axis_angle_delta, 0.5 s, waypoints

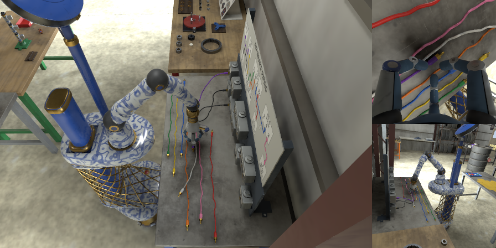R 455 43 40, 1 -40 -92, -85 -49 21, 27, tips 0 -22 132, 18 10 132, -19 11 133. Base. Camera 475 -745 1305, -4 59 -81, 100 3 -3

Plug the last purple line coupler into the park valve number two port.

position: 0.0 -1.1 -2.1; rotation: 0.66 -0.60 -0.45 0.1; gripper: 2.7; thumb: 0.0 0.0 0.0; index: 0.0 0.0 0.0; middle: 0.0 0.0 0.0
base: 0.0 0.0 0.0
